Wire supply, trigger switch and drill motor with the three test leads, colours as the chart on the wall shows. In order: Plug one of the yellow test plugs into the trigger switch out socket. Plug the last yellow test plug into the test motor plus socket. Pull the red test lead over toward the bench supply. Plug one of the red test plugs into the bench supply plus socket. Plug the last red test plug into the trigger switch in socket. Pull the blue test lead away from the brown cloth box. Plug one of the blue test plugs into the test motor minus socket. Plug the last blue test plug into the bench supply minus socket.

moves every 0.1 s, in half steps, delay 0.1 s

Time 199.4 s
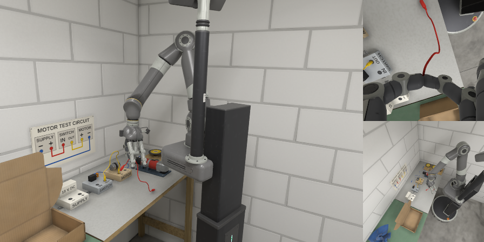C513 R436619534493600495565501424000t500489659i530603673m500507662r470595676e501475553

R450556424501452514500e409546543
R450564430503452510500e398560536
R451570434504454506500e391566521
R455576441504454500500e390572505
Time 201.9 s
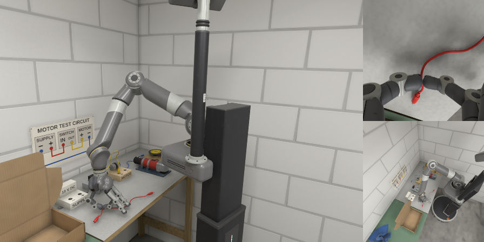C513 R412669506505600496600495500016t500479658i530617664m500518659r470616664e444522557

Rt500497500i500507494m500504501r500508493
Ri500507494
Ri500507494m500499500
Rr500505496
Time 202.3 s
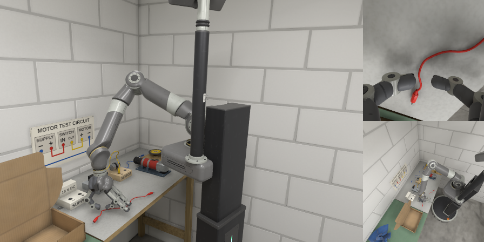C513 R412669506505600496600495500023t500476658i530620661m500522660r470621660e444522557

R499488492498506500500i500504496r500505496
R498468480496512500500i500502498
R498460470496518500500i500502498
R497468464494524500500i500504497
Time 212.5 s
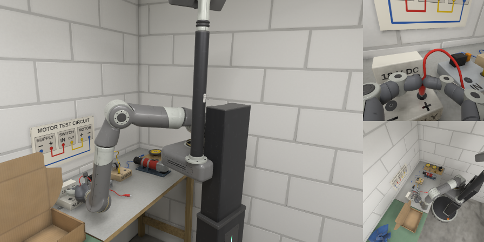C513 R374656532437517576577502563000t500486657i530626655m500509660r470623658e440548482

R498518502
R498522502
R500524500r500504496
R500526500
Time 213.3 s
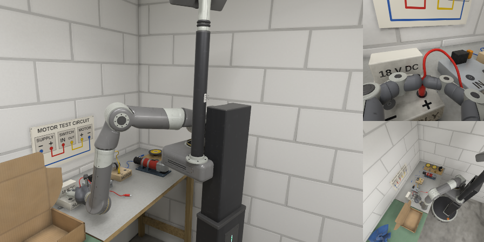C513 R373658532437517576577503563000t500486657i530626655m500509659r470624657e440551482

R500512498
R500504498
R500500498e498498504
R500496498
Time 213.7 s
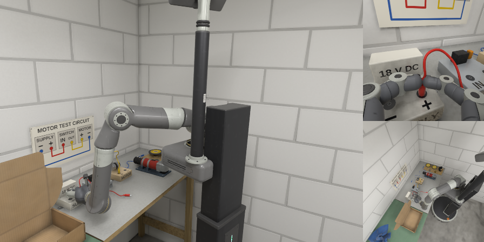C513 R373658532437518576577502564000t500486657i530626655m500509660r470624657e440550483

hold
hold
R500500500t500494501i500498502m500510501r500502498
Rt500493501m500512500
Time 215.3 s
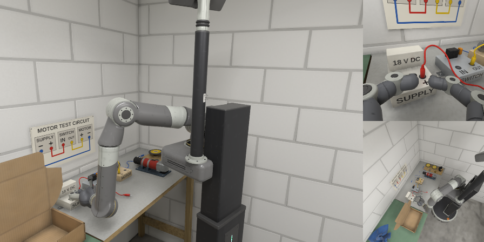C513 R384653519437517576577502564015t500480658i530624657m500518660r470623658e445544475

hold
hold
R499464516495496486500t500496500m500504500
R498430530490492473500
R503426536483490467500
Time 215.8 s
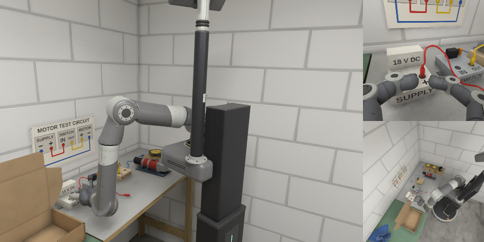C513 R384648521437523574576498565017t500479658i530624657m500519660r470623658e446531481

R509440535479490464500
R517458533475488460500e531376614
R527474532471484458500e539390619
R541492533467482460500e547408613
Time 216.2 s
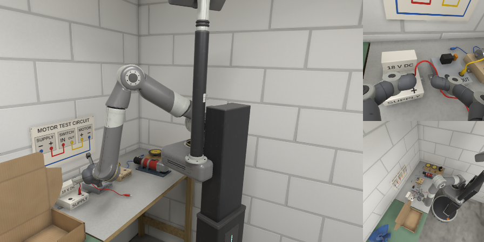C513 R387637528441553562567489573022t500476658i530624657m500522660r470623658e453503504

R550506530465482461500
R559518532463480461500
R563528533463478463500
R569536537465478461500
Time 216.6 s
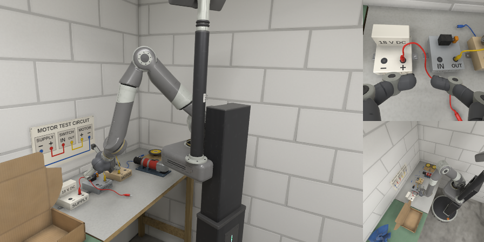C513 R401641535455583532550494586023t500476658i530624657m500522660r470623658e463490525

R569540537469476460500
R548530524478482472500
R523518514489492483500
R513512509495496490500
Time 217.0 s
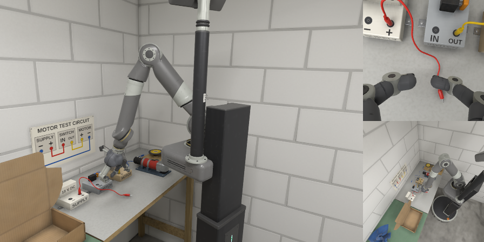C513 R412647540470595513538499592023t500476658i530624657m500522660r470623658e466488531

R514516505497494490500e486508451
R517516509497496490500e483514417
R506506506498496494500e489514413
R504502506500496494500e491512438
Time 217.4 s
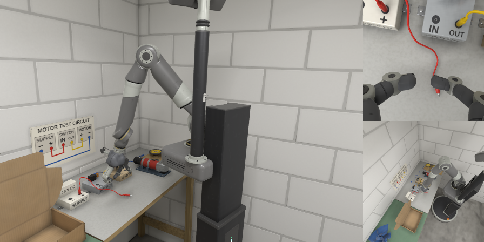C513 R414649541477597509534499594023t500476658i530624657m500522660r470623658e463491518

R511506507499496492500e491512465
R515510511497496492500e490512477
R513508507497496492500e491512483
R510506505497494492500e491510487
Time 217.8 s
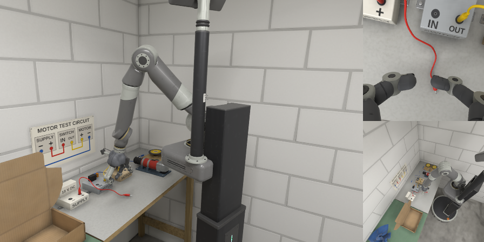C513 R416650543481598507531499595023t500476658i530624657m500522660r470623658e462493512

R517514509497492488500e484518481
R531530516496488476500e467540466
R544542519497482466500e455558463
R539540517500484468500
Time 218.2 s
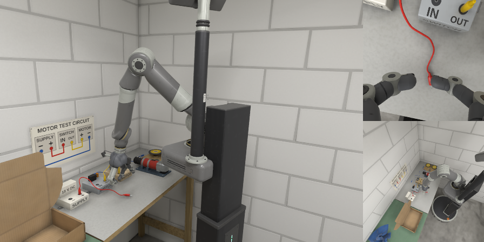C513 R422655545495600503523498597023t500476658i530624657m500522660r470623658e455501506

R529532512500490476500
R519524507501494486500
R508516501500498494500
hold
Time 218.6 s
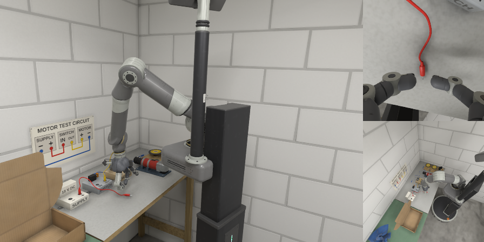C513 R428662547511599503515495599023t500476658i530624657m500522660r470623658e450508503

hold
R500522500500494500500
R500544500502490500500
R498548502502490500500
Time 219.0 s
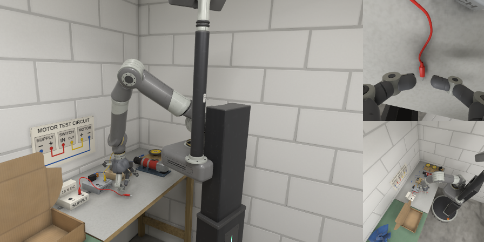C513 R428667547511599504511495599023t500476658i530624657m500522660r470623658e447512504

R498540502500492500500
R500530502
R500522500
R500514500
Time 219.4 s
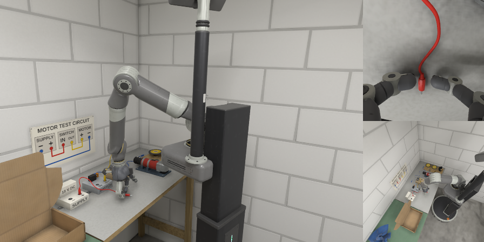C513 R428674547511599505508495600023t500476658i530624657m500522660r470623658e443517507

R500506498
R500504500
hold
hold
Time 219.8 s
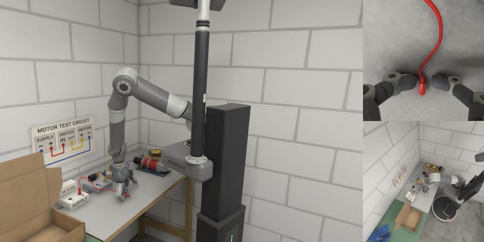C513 R428675547511599504508495600021t500477657i530624657m500522660r470623658e443518507

Rt500505501m500495500r500501499
R500500502
hold
Rt500503501m500495500r500502498
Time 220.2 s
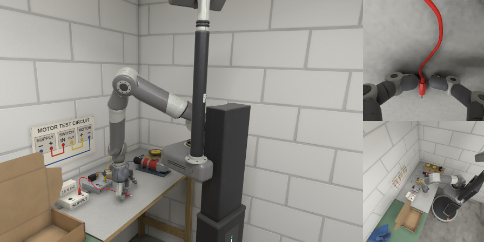C513 R428675547511599504508495600013t500482657i530624657m500517660r470622659e443517507

Rt500502501m500495500
Rt500502501m500495500
Rt500503500m500495500
Rt500503500m500495500
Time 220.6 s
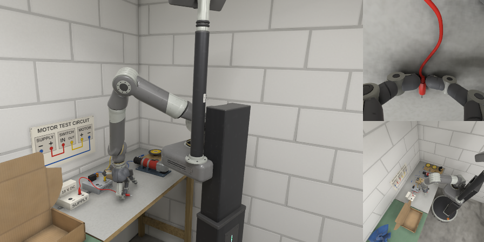C513 R428675547511599504508495600007t500483658i530624657m500513660r470622660e443517507

Rt500502499m500496498
Rt500508495i500495505m500485490r500499500
Rt500513492i500493506m500478485r500496503
Ri500493506m500480487r500494505
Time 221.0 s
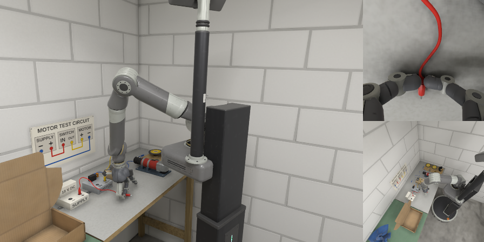C513 R428675547511599504508495600000t500485656i530621660m500508658r470617663e443518507

Rt500511494i500492506m500484491r500494504
R500498500t500509495i500492506m500487493r500495504
R500486500500498500500t500508496i500492506m500489494r500495503
R500474498t500510495i500492505m500485492r500493504
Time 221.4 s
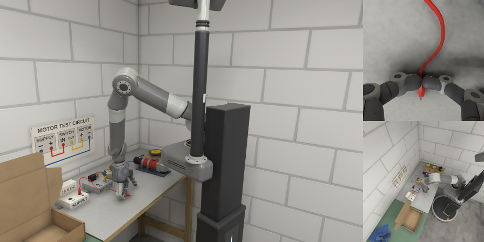C513 R428674547511599505507494600000t500485657i530613667m500508658r470610668e443517507

R502466498i500492505m500486492
R502464500t500509496i500492505m500488494r500493504
R500470502i500492505r500493504
R500478500i500493504m500487493
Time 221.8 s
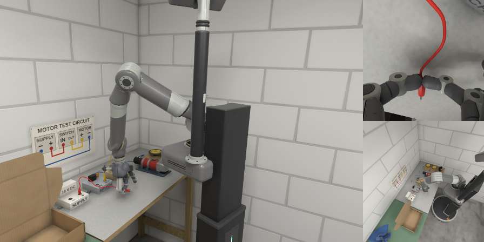C513 R428666547510599505507495600000t500486658i530602673m500508659r470601674e447511505

Ri500496502
Rt500509495r500498501
R500500500i500499500
Ri500498500r500499500
R500496500502502502500i500498501r500499500
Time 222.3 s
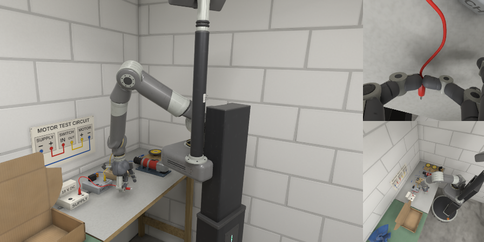C513 R428665547511599505507495600000t500486658i530599675m500508659r470599675e448510504

R496482498507504508500i500497501r500498500
R490468497513506515500i500497501r500497501
R482466495520508523500t500510494m500485491
R477472494524510528500
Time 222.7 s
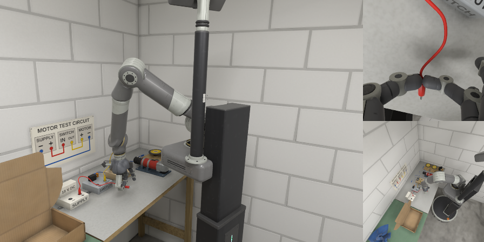C513 R426660547503599512512488599000t500486658i530595676m500508659r470596676e454505499

R475480494526512530500t500512493m500482489
R478486496527514532500t500514492m500480487
R476486496527516534500t500515490m500477485e507482517
R474486498529516538500t500517489m500475483e499496508
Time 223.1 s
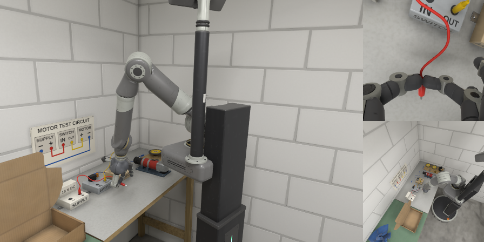C513 R420656546482593532526474593000t500486658i530594676m500508659r470595676e459500498

R467484493527516540500t500519487m500472480
R467486491527518542500
R467486493528520544500
R467486493526520544500
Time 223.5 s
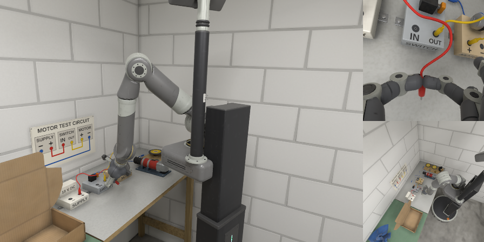C513 R413652546462576553547466581000t500487658i530594676m500508659r470595676e457506489

R467486493524520544500
R467488495524520544500
R465488495524522544500
R465488495524522544500
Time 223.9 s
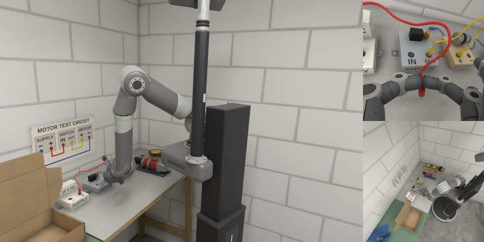C513 R405648545451549572570473566000t500487658i530594676m500508659r470595676e456521474

R466488497523522542500
R464488499521522542500
R464492505517522539500
R467498515514518531500
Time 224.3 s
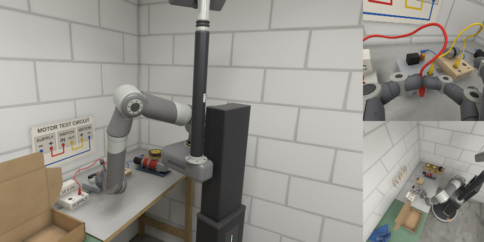C513 R397645544454521586586489549000t500487658i530594676m500508659r470595676e454539465

R468504529510512521500t500518488m500474482r500499500
R469508541507506513500t500515491i500497502m500479486r500496502
R474512546505502508500t500511493i500494503m500483490r500493503
R479514544t500509495i500496502m500486493r500497502
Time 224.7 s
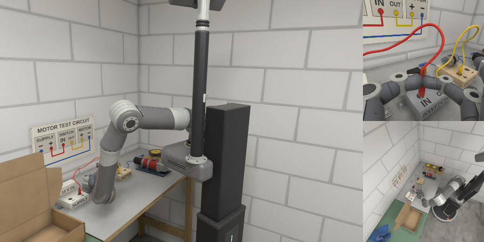C513 R391646551459508591591500541000t500486658i530593677m500508659r470593677e449550467

R485510533i500499500r500500499
R492508523t500510494i500503499m500486492r500503499
R497504512t500508495i500506497m500489494r500505497
R498500504t500506497i500509496m500493497r500509496
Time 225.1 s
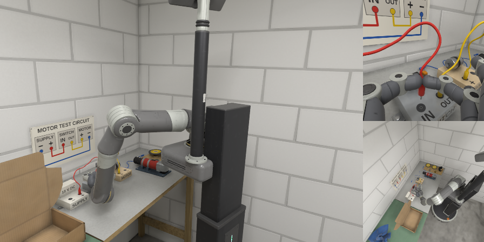C513 R388648558459507591591500541000t500486659i530592678m500508660r470592677e447553470

Rt500504497i500512494m500495497r500512494
R500500500i500513493r500514493
Rt500505497i500512493r500512493
hold
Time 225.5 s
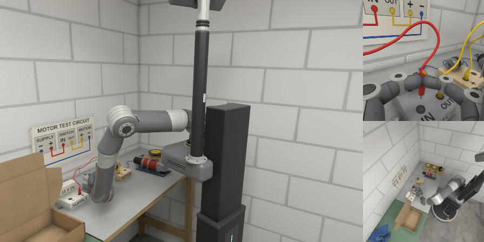C513 R387648559459507591591500541000t500486659i530605671m500508660r470605671e447553470

R502504498i500506496r500506496
R504514494500502498500
R503518492
R503518492500500498500
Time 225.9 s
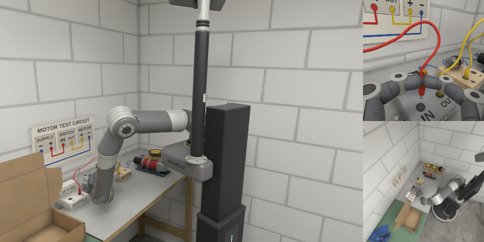C513 R388651557460508591592499540000t500486659i530612667m500508660r470612666e447555470

R504516496
R500514502
R496512506
R496510506
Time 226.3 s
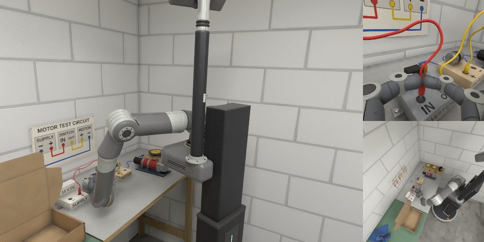C513 R388654557460508591591499541000t500486659i530612666m500508660r470612666e446558470

R500510504
R502510500
hold
R500504498i500502499r500502499
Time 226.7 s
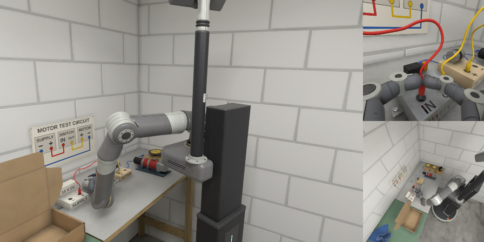C513 R388655558460508591591499541000t500486659i530612666m500508660r470612666e446559470

hold
Ri500503498r500502499
Rr500502499
R500508500
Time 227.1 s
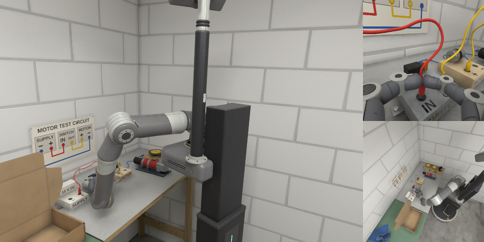C513 R388656558460508591591499541000t500486659i530615664m500508660r470616664e446559470

R500516500i500502499r500501499
R500522498r500502498
R500522498i500501499
R500526498i500501499r500501499
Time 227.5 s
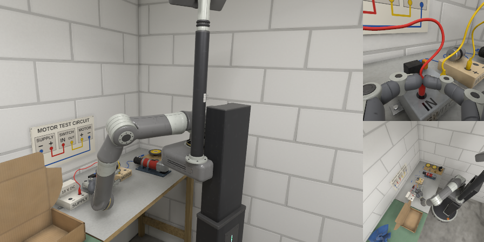C513 R388658558460508591591499540000t500486659i530617664m500509660r470617663e446562470

R500522500
R500524498i500500499m500493497
hold
hold
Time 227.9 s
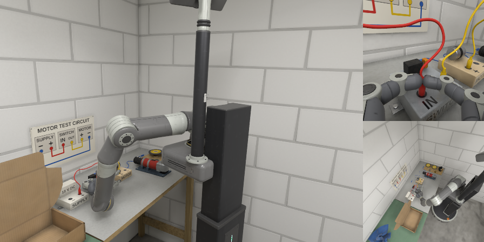C513 R388658558460507591592500540000t500486659i530616663m500509660r470617663e446563471

R500514498t500506497i500499501m500492497r500498501
R500504498
R500500500t500505497m500494497r500498502e496492506
R500496500m500494497r500501500e496492506
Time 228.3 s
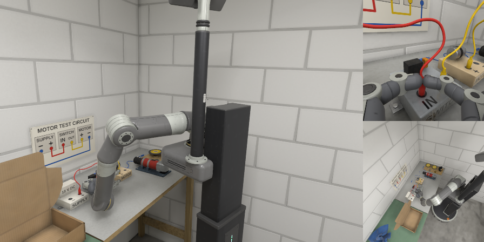C513 R388658558460509591591499541000t500486659i530616664m500509660r470616664e445561471

hold
R500496500i500501500
Rr500501499
Ri500501499
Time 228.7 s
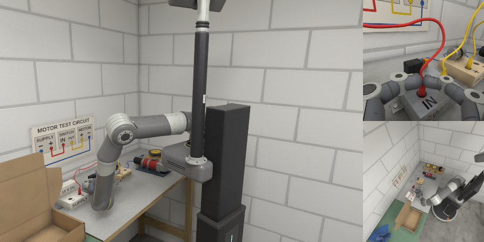C513 R388658558460508591591499541000t500486659i530617663m500509660r470617664e445561471

Rt500504497
R500498500t500502498i500502498m500497498r500503498
R500500500t500498498i500506495m500504499r500505496
Rt500495499i500508494m500508500r500506494
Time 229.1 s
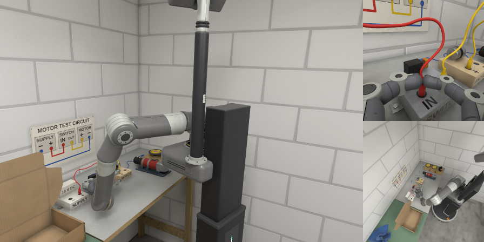C513 R388658558460508591591499541001t500486659i530618662m500510660r470620661e445561471

R502500498t500494499m500509500
R509500485r500505496
R514500471m500503500r500505496
R519494458t500499500
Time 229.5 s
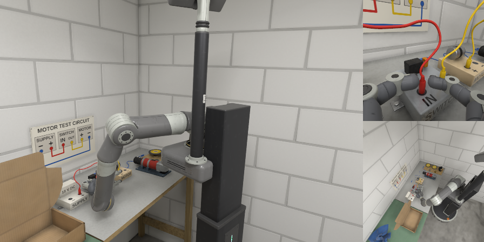C513 R390657553460508591591499541015t500480658i530625657m500518660r470623659e447560469

R520486452
R521482454
R519484460
R514488469
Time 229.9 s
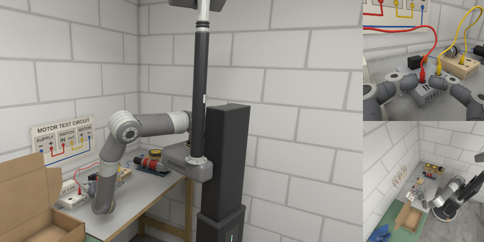C513 R394654544459508591591499541015t500480658i530625657m500518660r470625657e451556464

R508492479
R505496492
hold
hold
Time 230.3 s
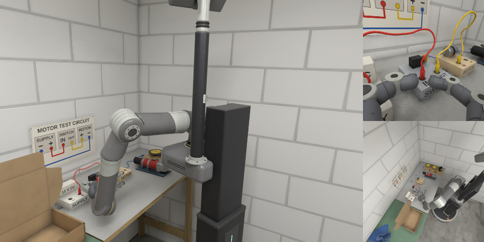C513 R395653542460508591591499541015t500480658i530625657m500518660r470625657e452554463

R510472497t500498500m500502500
R517442493
R519426490
R518420495498498498500t500499500
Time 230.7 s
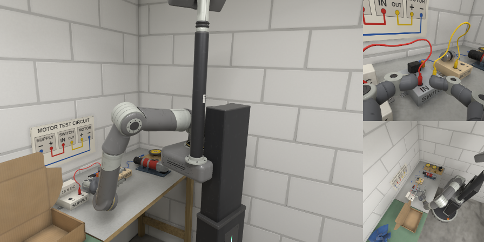C513 R398640540459509591591499541018t500478658i530625657m500520660r470625657e456544461

R510414505496494494500
R505412518493490492500
R497420534489484487500
R490434547484478481500e523384564
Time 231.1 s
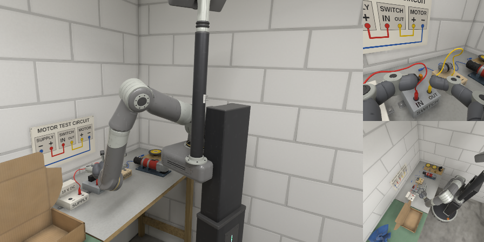C513 R398622545451520585586494551018t500478658i530625657m500520660r470625657e463520467

R485454559480474477500
R481472568478472474500
R480484574477470468500
R478492578477470464500
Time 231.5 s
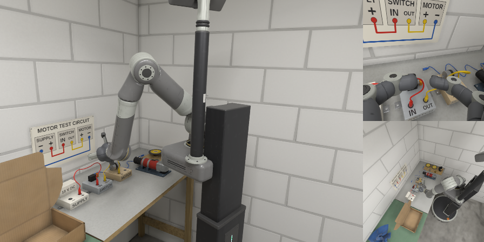C513 R394617558442541570573488568018t500478658i530625657m500520660r470625657e467498487

R478498580479472462500
R476498580479476460500
R474498576481480459500
R476502576481482461500e498484578
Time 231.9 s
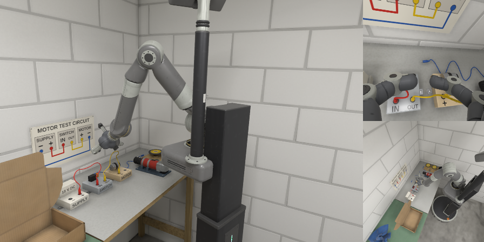C513 R389618575447568551554480582019t500478658i530625657m500520660r470625657e469488509

R476512572481484461500e479504560
R475520568481484463500e456530529
R471530566479484464500e435552521
R474548574479484460500
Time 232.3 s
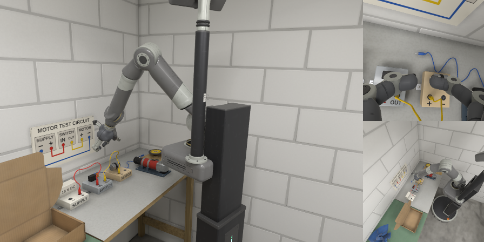C513 R383624592467589533535480591019t500478658i530625657m500520660r470625657e460493518

R472562578479484460500
R476566576479484464500
R479564566480484469500
R480564558482486473500
